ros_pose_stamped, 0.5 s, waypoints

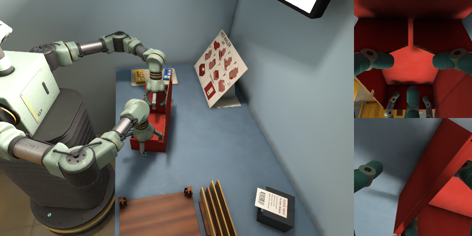R 542 -64 54, 13 3 -99, 13 99 5, 84, tips 0 -51 147, 44 25 147, -43 22 147. L 553 162 79, 1 -37 -93, 87 45 -17, 53, tips 0 35 134, 29 -17 136, -30 -17 136. Base. Camera 651 -631 870, 1 67 -74, 100 4 5
right_pose: {position: {x: 0.5419, y: -0.0641, z: 0.0545}, orientation: {x: 0.064, y: 0.996, z: 0.021, w: 0.062}}
right_gripper: {position: 0.0839}
right_thumb: {thumb_x: 0.0000, thumb_y: -0.0509, thumb_z: 0.1469}
right_index: {index_x: 0.0442, index_y: 0.0248, index_z: 0.1469}
right_middle: {middle_x: -0.0431, middle_y: 0.0218, middle_z: 0.1466}
left_pose: {position: {x: 0.5526, y: 0.1622, z: 0.0790}, orientation: {x: 0.497, y: 0.847, z: -0.160, w: 0.099}}
left_gripper: {position: 0.0528}
left_thumb: {thumb_x: 0.0000, thumb_y: 0.0345, thumb_z: 0.1344}
left_index: {index_x: 0.0291, index_y: -0.0174, index_z: 0.1359}
left_middle: {middle_x: -0.0302, middle_y: -0.0174, middle_z: 0.1363}
base: {forward: 0.0000, left: 0.0000, turn_left: 0.000}

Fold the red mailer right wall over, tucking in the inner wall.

right_pose: {position: {x: 0.5506, y: -0.0655, z: 0.0631}, orientation: {x: -0.017, y: 0.982, z: 0.023, w: 0.184}}
right_gripper: {position: 0.0828}
right_thumb: {thumb_x: 0.0000, thumb_y: -0.0502, thumb_z: 0.1465}
right_index: {index_x: 0.0444, index_y: 0.0249, index_z: 0.1468}
right_middle: {middle_x: -0.0450, middle_y: 0.0121, middle_z: 0.1455}
left_pose: {position: {x: 0.5505, y: 0.1648, z: 0.0685}, orientation: {x: 0.496, y: 0.847, z: -0.162, w: 0.100}}
left_gripper: {position: 0.0677}
left_thumb: {thumb_x: 0.0000, thumb_y: 0.0366, thumb_z: 0.1354}
left_index: {index_x: 0.0492, index_y: -0.0224, index_z: 0.1399}
left_middle: {middle_x: -0.0299, middle_y: -0.0180, middle_z: 0.1358}
base: {forward: 0.0000, left: 0.0001, turn_left: 0.000}
